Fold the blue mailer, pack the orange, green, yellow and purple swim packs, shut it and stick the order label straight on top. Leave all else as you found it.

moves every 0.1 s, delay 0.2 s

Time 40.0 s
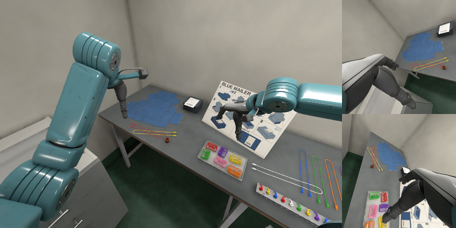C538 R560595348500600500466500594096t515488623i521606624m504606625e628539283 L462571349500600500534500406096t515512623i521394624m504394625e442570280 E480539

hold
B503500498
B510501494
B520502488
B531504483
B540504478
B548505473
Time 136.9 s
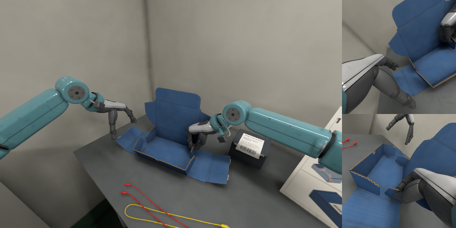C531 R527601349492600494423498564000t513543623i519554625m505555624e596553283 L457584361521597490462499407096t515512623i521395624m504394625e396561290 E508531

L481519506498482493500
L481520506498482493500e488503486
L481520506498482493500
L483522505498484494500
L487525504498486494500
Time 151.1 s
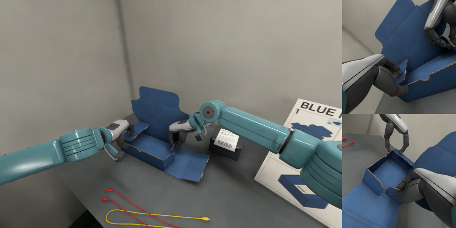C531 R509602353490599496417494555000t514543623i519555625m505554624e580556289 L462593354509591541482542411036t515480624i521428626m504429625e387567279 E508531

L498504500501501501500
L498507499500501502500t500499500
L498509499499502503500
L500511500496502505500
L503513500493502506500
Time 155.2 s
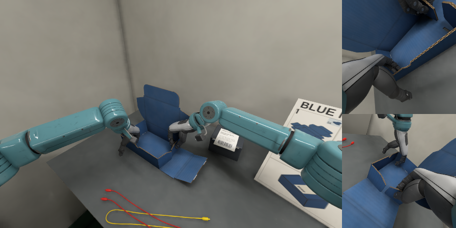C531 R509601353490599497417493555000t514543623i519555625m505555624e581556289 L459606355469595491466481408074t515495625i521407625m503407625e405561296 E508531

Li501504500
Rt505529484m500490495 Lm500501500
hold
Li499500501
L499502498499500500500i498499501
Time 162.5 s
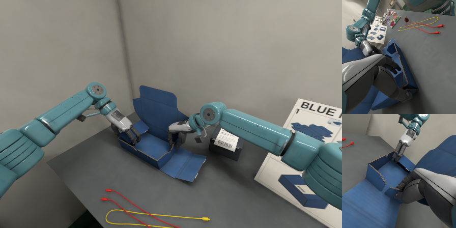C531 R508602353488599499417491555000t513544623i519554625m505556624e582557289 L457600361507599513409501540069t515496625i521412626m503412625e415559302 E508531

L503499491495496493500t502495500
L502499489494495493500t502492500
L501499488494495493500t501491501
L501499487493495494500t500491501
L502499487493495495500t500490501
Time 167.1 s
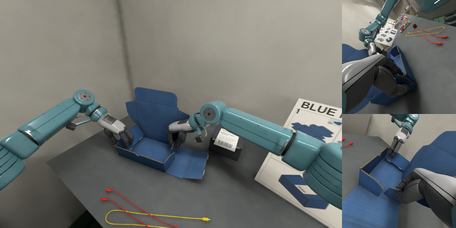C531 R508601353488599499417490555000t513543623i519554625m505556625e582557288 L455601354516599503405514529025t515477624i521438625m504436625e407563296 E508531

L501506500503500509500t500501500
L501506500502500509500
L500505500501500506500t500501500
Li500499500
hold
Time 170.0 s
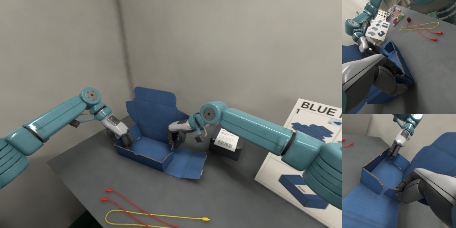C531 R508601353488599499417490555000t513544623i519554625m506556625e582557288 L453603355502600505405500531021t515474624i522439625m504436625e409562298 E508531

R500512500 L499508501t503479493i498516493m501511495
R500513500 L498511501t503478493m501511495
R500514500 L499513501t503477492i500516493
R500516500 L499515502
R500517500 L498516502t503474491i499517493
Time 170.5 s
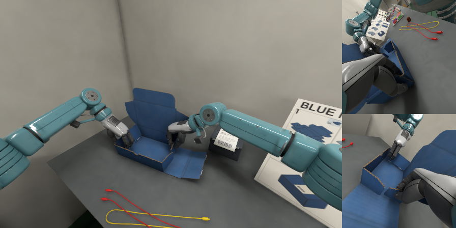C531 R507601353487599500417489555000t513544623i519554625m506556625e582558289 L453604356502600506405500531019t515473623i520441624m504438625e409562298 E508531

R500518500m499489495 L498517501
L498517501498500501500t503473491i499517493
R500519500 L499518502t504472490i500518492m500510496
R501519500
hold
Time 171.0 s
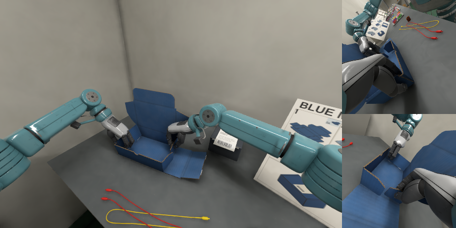C531 R507602353487599501418489555000t512544623i519554625m504556625e582558289 L453604356502600506405500531018t514473623i520441624m505438624e409563299 E508531

L498518502
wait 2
R501511501t503515494i501489496m501494498 L498510501499500500500
R501504501497499498500t501500500i500499500m500499500 L498503501
R501503501t500499500i500501500m500501500 L499502501
R501502500t500499500i499502500m500501500
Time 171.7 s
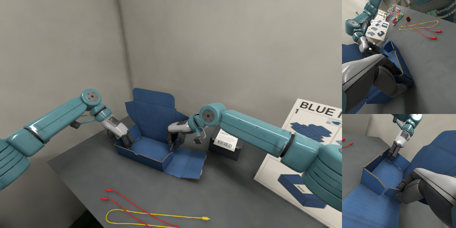C531 R507601353487599500417489555000t512543623i519555625m504557625e582558289 L453604356502600506405500531018t514473623i520442624m504438624e409562298 E508531

R502493498499500499500t500499500i499502500m500502500 L500503498
R501482496t500498500i499503500m500502500 L502503495
R501474493500499499500t502489500i501508500m500509499 L505503490500499500500
R501473490500499498500t502482500i502514500m500514499 L508503486500498500500
R495475488501499496500t502479501i502518500m500515500 L511503482500497500500
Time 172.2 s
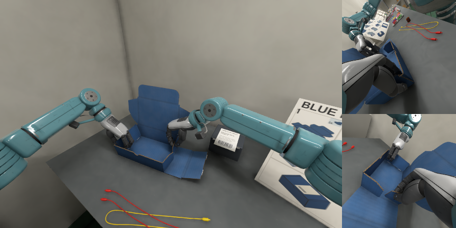C531 R507596351489599498417492555005t512540623i518558625m504560625e582555288 L454604354502600506405500531018t515473623i520441624m504439624e408562297 E508531

R486478486502500493500t502484501i502513500m500511501e495476502 L513503478499496500500
R475481483503501490500 L514503476499496500500
R472483482503502488500 L514503474499497499500
R484490481502500492500 L514503475499497499500
R502496482501498497500 L513503476499497499500t502471490m500508497
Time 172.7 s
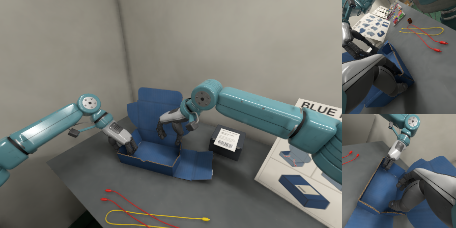C531 R501584344501600502416500555046t515517624i521577625m504577626e581544289 L460604344501600506403499525017t516473623i520441624m504440624e401565292 E508531

R511500485500497500500 L512503479499497500500
R510500488 L510503482499497500500
R506501491499498500500 L507503487
R504501494 L505503492
L502503496
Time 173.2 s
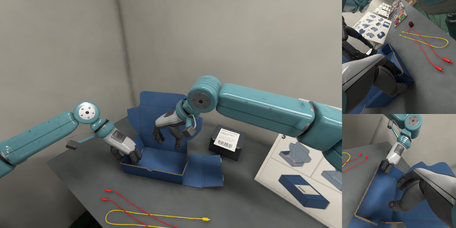C531 R502582335505600503415503553047t515516624i521577625m504577626e583540288 L466604333501600506402500520017t515473623i519441624m504440624e395567287 E508531

R501500500500500500500
hold
R500500500 Lt501472490i500519492
hold
R500501500t504502500i501504500m500501500
Rt529517498i502520499m500512502
Rt549539486i503541491m500534501
Rt548559469i505556476m500556491
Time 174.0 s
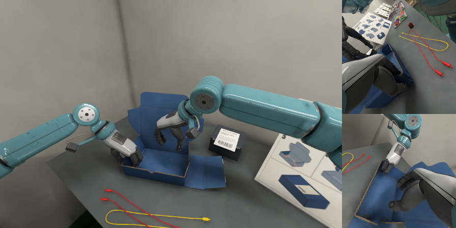C531 R503582334505600503415503552047t516516624i521578625m504578626e585540288 L466604332501600506402500520017t514472623i517441624m504440624e395567286 E508531

Rt520566456i504544474m501554482
Rt490555460i502523482m501535481
Rt488529477i501509491m501516488
Rt495509491i500497503m500505496
Rt502494506i498456521m500481511
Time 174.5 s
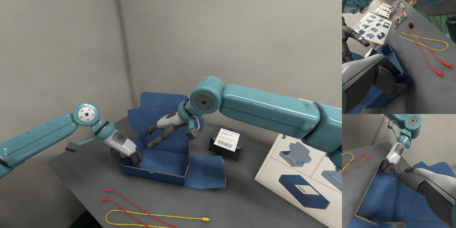C531 R503582334505600503415503552035t568591583i526640601m504642613e585540288 L466604332501600506402500520017t514472623i517441624m504440624e395567286 E508531

Rt498483517i495412505m500424514 Lt501473490i503520492
Rt486474523i495410462m501397477
Rt474472519i497447445m501421443
Rt479482510m501467444
Rt487489505 L500503499
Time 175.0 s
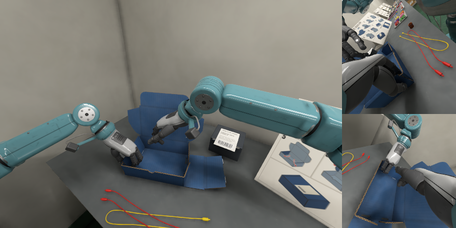C531 R503582334505600503415503552000t558586591i522555604m504573621e585540288 L466604332501600506402500519017t515472623i520441625m504440624e395567286 E508531

Rt495495501i500500496m500501492
Rt498497501
R490502507501499499500m500500499
R472505519504497499500 L500504499
R458508527506495499500t501500500e454502509 L500506500
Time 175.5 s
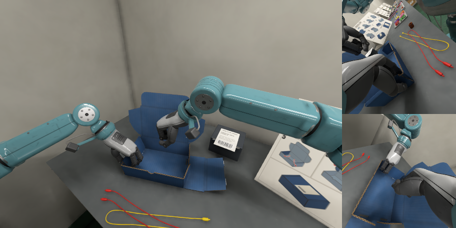C531 R503582334505600503415503552000t535566602i521542563m505541565e585540288 L466604332501600506402500519017t515473623i521441625m504440624e395567286 E508531

R455509530506495498500t499500500 L500507500e499499500
R456509529506495498500 L500508499
R457510527506496499500
R461511523506497499500 L500509499
R466513518504498500500
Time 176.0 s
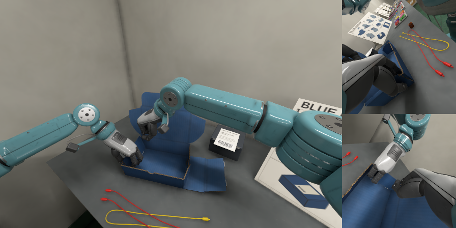C531 R484585347508599511411502545000t535565602i521542563m505540564e561542291 L466604332501600506402500519016t515473623i521442624m504440624e394566287 E508531

R476514512502498500500
R488512506
R497511503
R500511501
R500508501
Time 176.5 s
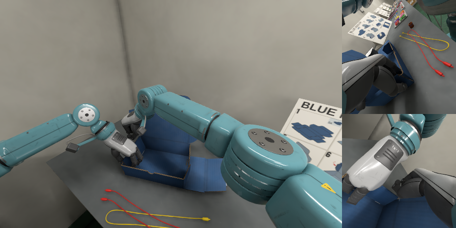C531 R470591355508598516409500542000t535565602i521542563m506540564e537546287 L467604332501600507402500519016t515472623i521442624m504440624e394566287 E508531

R499504501
hold
hold
hold
hold
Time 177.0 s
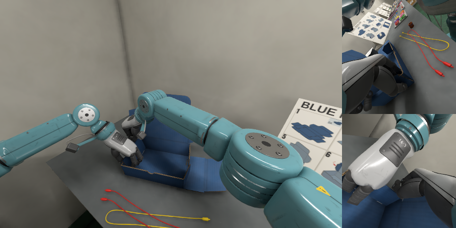C531 R469594355508598517409500542000t535565602i521542563m506540564e537548287 L466604332501600507402500519016t515473623i521442624m504440624e394566287 E508531

hold
R501499500
hold
R500500500
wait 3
R500502501
R501505501
R502507500
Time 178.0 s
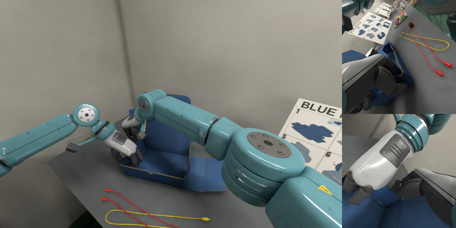C531 R470594355508598517409500542000t535565602i521542563m506540564e538548288 L466604332501600507402500519016t515473623i521442624m504440624e394566287 E508531

R502508500
R502508501
R502508501
R502509501
R503512501
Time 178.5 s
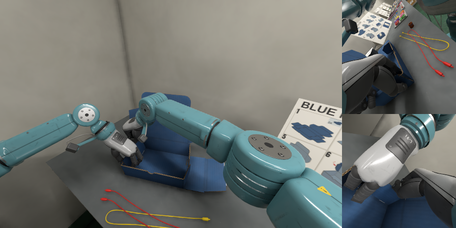C531 R470597355508598517409500542000t535565602i521542563m506540564e539549288 L466604332501600507402500519016t515473623i521442624m504440624e394566287 E508531

R503514501
R503516501t500497502 L500509500
R502517501
R502518501t500496504
hold
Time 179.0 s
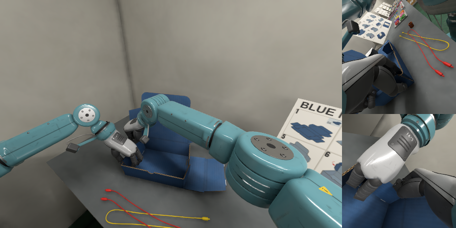C531 R471598355507598517409499542000t534568598i521542563m506540564e541550289 L466604332501600507402500519016t515472623i521442624m504440624e394566287 E508531

R501519501t500495505
Rt500494506
hold
R501519502t500493507
hold
Rt500492508
Lt501475491i499517492m501506498
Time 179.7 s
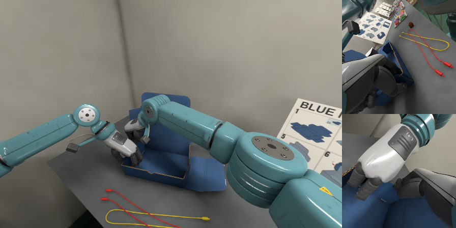C531 R471598355506598516409498542000t534569598i521542563m506540564e541551289 L466604333501600507402500519016t515472623i521442624m504441624e394566287 E508531

Rt500491509 Lt500483495i499513495m501503499
Rt500490509i500500501 Lt500488497i499510496m501501500
Rt500489509 Lt499491498i498508497m500500501
Rt500489509 Lt499493499i499506498m500499501
Rt500488510 Lt499494499i500504498
Lt500495499i500503499
Rt500488510 Lt500496500i500502500
Rt500487510 Li500502500
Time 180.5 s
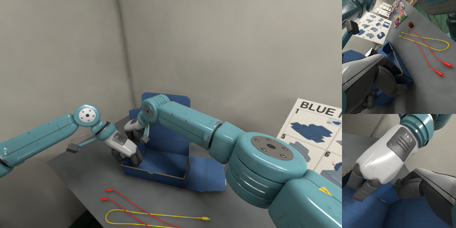C531 R471598355506599516409498542000t534568599i521543563m506540564e541551289 L466604332501600507402500519019t514475624i520442624m505440625e394566287 E508531

Rt500487511 Lt501497500m499499500
hold
R503520502 Li500502499
Rt501487510
R504520501 Lt502497499m500501499
R505521501 Li500502500
R506520501
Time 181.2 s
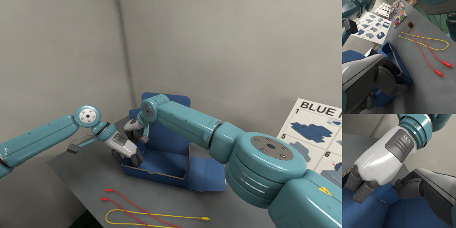C531 R470597355506599516409498542000t534567600i521543563m506540564e541550289 L467605332501600506402500520021t513475624i520441624m504438625e394567287 E508531

R506520501501500497500
R506520501t501486510 Lm500501500
R507521501 Lt502498500
R507521501
R507520501
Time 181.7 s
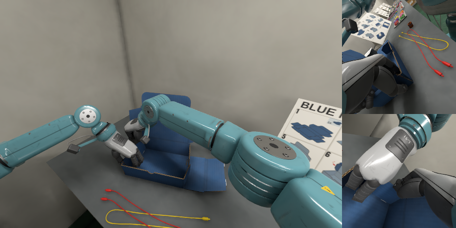C531 R471597354506598516409498542000t534568599i521543563m506540564e542551289 L467605332501600506402500520021t514475624i520440625m504438625e395567287 E508531

R507521501t501485510
hold
hold
Ri500499501 Lm500500501
Rt502484513
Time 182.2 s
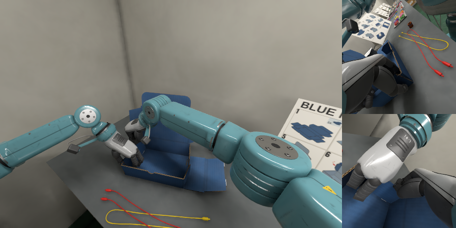C531 R472598354505598516409498542000t534569597i521542563m505540564e543551289 L467605332501600506402500520022t515475624i520440625m504438626e395567287 E508531

hold
Lm500501499
hold
Rt502483513
Rt502483514 L499502501
L498500501
R506517501t501482514 L498499501
R506513501500500497500 L499498501
R506509501 L499496501t500498500m500501500
R506505501500500498500 L499496501
R507499500500500498500t501484513 L499497501
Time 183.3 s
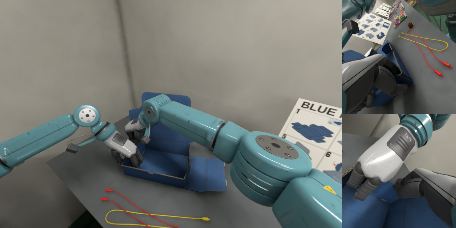C531 R472597354506599516410498543000t534568598i521542563m506540564e543550289 L467604331501600506402500520022t515475624i520439625m504437625e395566287 E508531

R509493499499501499500 Lt500496500i500507499m500503500
R512487495499503500500t500487510 Li500507498
R515481489498505501500t500490507 Lt500496499m500504499
R519479483497509502500t500504498
R522480480496513503500t500510493e541485502 Li500503499
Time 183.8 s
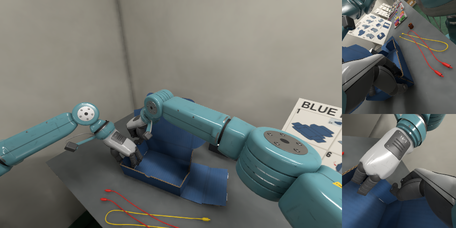C531 R475593352507599514411500545000t535553610i521542564m505540564e548548290 L466603331501600506402500520020t514475624i521442625m504438626e394566286 E508531

R525484477495515504500t499512492e542485500
R526486476495516504500t499510493
R525489477495517504500
R523491479496518504500t500504497
R521495483498518503500
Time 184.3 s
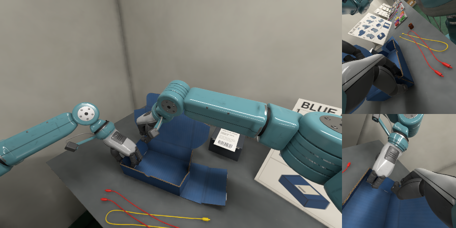C531 R486584342503600506423498564000t534562605i521542564m505540564e568541291 L466603331501600506402500520020t514475624i521442625m504439626e394566286 E508531

R519497486499518502500
R517499490500518501500 Lt502494499
R516501492501519500500
R516502492502519500500
R516502493502519500500e504493498
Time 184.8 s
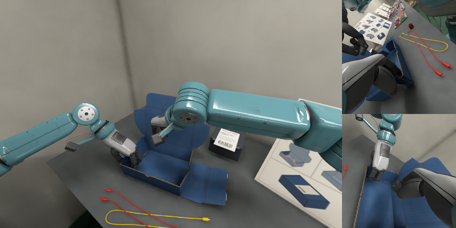C531 R497581333499600504448497585000t534565603i521542564m505540564e580538289 L466603331501600505402500520020t514475624i521442625m504439626e394566286 E508531

R515502493502519500500
R515502493502518500500
R515502493502518500500
R515502493502519500500
R515502493502519499500
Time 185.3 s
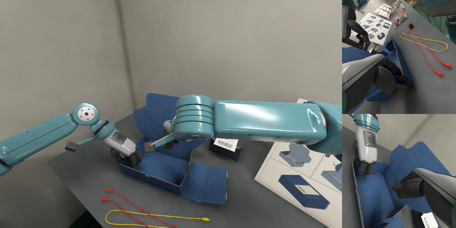C531 R505582329501600508480493598000t534565602i521542564m506540564e583536288 L466603332501600505402500520020t514475624i521442625m504439626e395566287 E508531

R515502493502519499500
R515501493502518500500e494497501
R513501494502517500500e495496501
R509501496501511500500
hold
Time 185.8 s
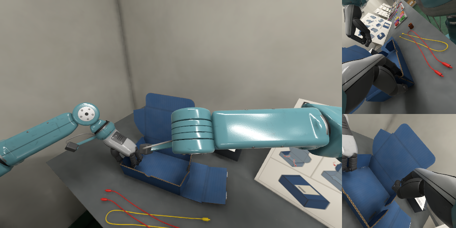C531 R514582326504599511514489598000t534565602i521542564m506540564e582535288 L466603331501600505402500520019t514475624i521442625m504439626e394566286 E508531

hold
R500501500500500499500
hold
hold
Lt503494499
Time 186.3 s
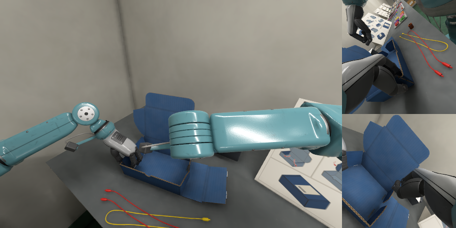C531 R516582324505599512523487596000t534565602i521542564m506540564e581534288 L466603331501600505402500520019t514475624i521442625m504439626e394566286 E508531

hold
L500499499
R499500499 L500499498
hold
R500500500
hold
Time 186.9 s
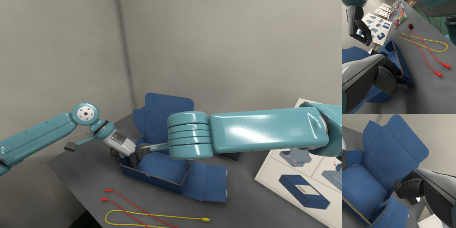C531 R516582324505599512523487596000t534565602i521542564m506540564e581534288 L466603331501600505402500520019t515475624i521442625m504439626e394566286 E508531

hold
Rt500499502i500499504
Rt501481516i500502524m500502514
Rt495447524i503537551m499521540
Rt485418511i502573545m499560549
Rt482423492i502580519m499580531
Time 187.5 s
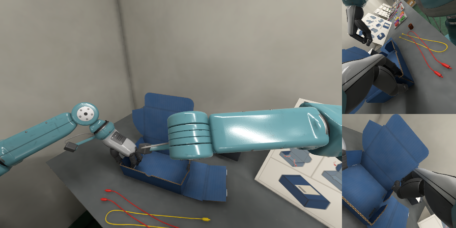C531 R516582324505599512523487596000t535561607i520540571m506540567e581534288 L466603331501600505402500520019t515475624i521442625m504439626e394566286 E508531

Rt486447481i498555492m499565506
Rt495474484i498525489m500534494
Rt497490492m500516493
Rt502496497
hold
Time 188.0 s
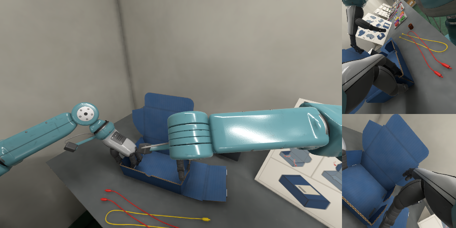C531 R516582324505599512523487596096t517467610i522626609m504622612e581534288 L466603331501600505402500520019t515475624i521442625m504439626e394566286 E508531

hold
Rt498500499 Lt500494499
Ri502495506m500495507
Ri501495506
Ri501494506m500495507
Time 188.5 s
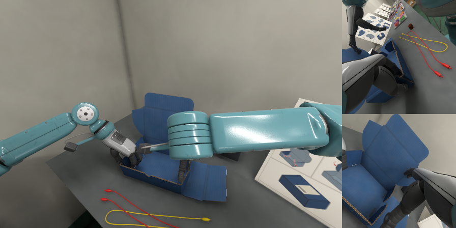C531 R516582324505599512523487596096t518463607i521630608m504630608e581534288 L466603331501600505402500520019t515475624i521442625m504439626e394566286 E508531

Ri500494505m500493507
Ri500494505m500491506
Ri499494505m500489506
Ri499493504m500488505
Ri499490505m500489504
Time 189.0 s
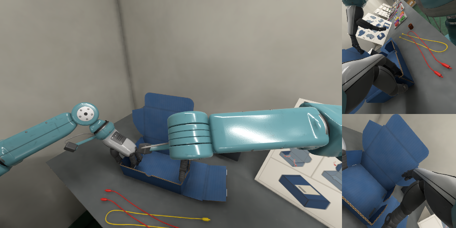C531 R516582324505599512523487596096t516463607i522622616m504621619e581534288 L466603331501600505402500520019t515475624i521442625m504439626e394566286 E508531

Ri499489505
hold
hold
R500506499503507500500
R500513499506514499500e482501504
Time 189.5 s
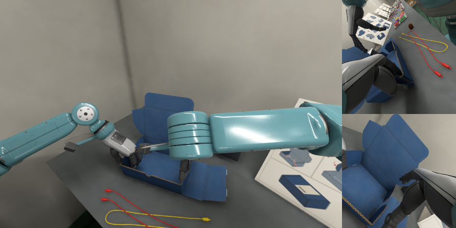C531 R516582324505599512523487596096t516463607i521607624m504607625e581534288 L466603331501600505402500520019t515475624i521442625m504439626e394566286 E508531

R499517499507516499500e476496504
R499517499507515499500e476494503
R500519499505511499500e480497502
R500521500503507499500e486503502
R500514500e493504501
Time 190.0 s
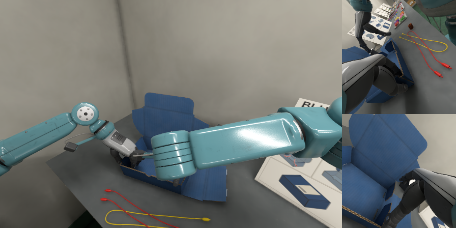C531 R516588324510598519542479588096t516463607i521606624m504607625e572533290 L466603331501600505402500520019t515475624i521442625m504439626e394566286 E508531

R500506500500501500500
hold
hold
hold
R501502500498499501500
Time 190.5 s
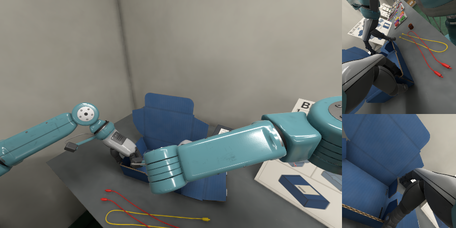C531 R516594324512597521548476585096t516463607i521606624m504607625e568535290 L466603331501600505402500520019t515475624i521442625m504439626e394566286 E508531

R501503499497499501500
R501504499497499501500
R500504500498499501500
R500504500
R500504500
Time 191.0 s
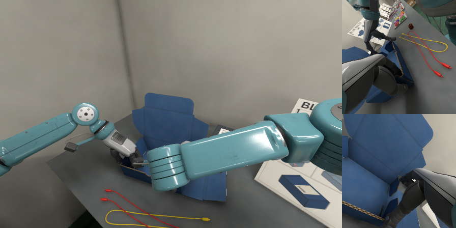C531 R516596324510598518547480586096t516463607i521606624m504607625e570535290 L466603331501600505402500520019t515475624i521442625m504439626e394566286 E508531

R499504498
R499504497
R499505497i501498500
R499506496i501496501
R499506496i501493502
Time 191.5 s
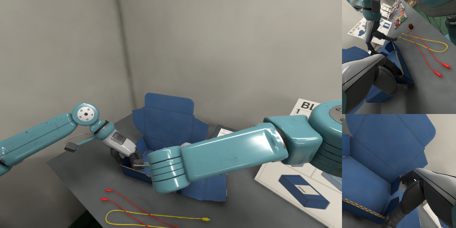C531 R516597323509598518547480586096t516463606i521608623m504607625e570537290 L466603331501600505402500520019t515475624i521442625m504439626e394566286 E508531

R498507495
R499507496501500499500i500493503
R499507496
Ri499493502
Ri498492502
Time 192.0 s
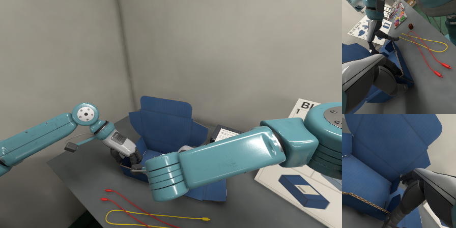C531 R515598322510598519546478586096t516462606i522607624m504607625e569538291 L466603331501600505402500520019t515475624i521442625m504439626e394566286 E508531

Ri498491503
Ri499493502
hold
Ri501490503
R500506499i503494502
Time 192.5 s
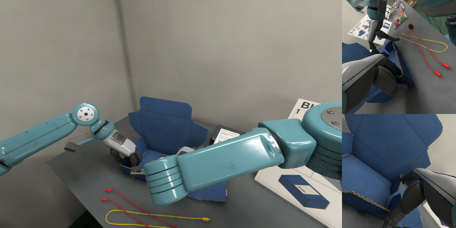C531 R515599322510597520547477586096t516463606i520606624m504607625e568538291 L466603331501600506402500520019t515475624i521442625m504439626e394566286 E508531

R500508499i504495502
R500509498i503498501
R500511498i502500500
Ri499499500
Ri497497501
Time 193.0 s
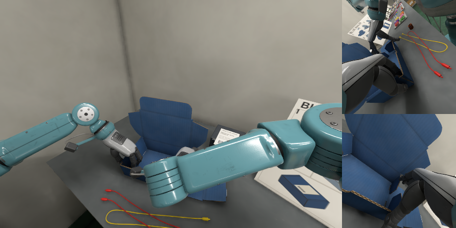C531 R515599322511597521546476585096t516463607i523607624m504607625e568538291 L466603331501600506402500520019t515475624i521442625m504439626e394566287 E508531

R501509500i496496501
Ri497495501
R501508500i499493502
Rt493504504i502499501
Rt492512509i503500500
Rt495521513i503501500
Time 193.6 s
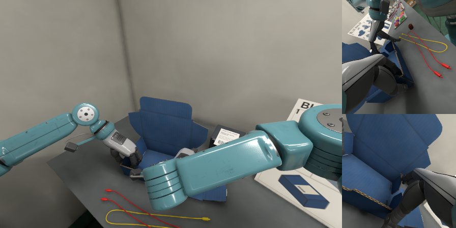C531 R515600321511597522546476585096t516463607i519609623m504607625e568539291 L466603331501600506402500520019t515474624i521442625m504439626e394566287 E508531

Rt498526512i503492503
Rt500520508i503487504
Rt496522506i503484506
Rt495524504i502487505
Rt495521502 Lt501494499m500502500
